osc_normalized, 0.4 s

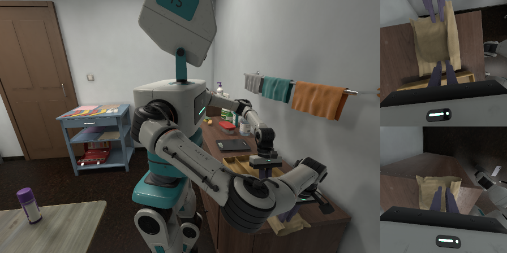R 482 -81 30, -9 23 -97, -92 -39 -1, 13. L 428 51 28, 9 -23 -97, -92 -39 1, 14. Base. Camera 291 -664 588, -26 90 -35, 96 27 -2

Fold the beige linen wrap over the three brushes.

[0.167, 0.077, 0.047, 0.000, 0.000, 0.000, 0.72, 0.171, 0.071, 0.058, 0.000, 0.000, 0.000, 0.69, 0.000, 0.000, 0.000]
